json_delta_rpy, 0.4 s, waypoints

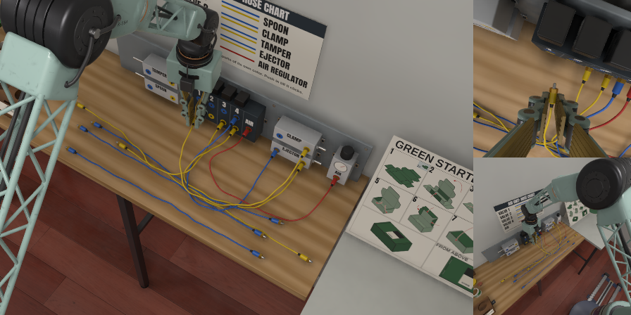R 850 -42 961, -2 1 -100, 12 -99 -1, 11. Base. Camera 33 -484 2098, 54 20 -82, 42 -91 5

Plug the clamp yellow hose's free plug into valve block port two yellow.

{"arm": {"position": {"x": 32.7, "y": -10.5, "z": -43.5}, "rotation": {"roll": -0.7, "pitch": -0.9, "yaw": -12.5}, "grip": 0.00}, "base": {"forward": 0.1, "left": 0.2, "turn_left": 0.0}}
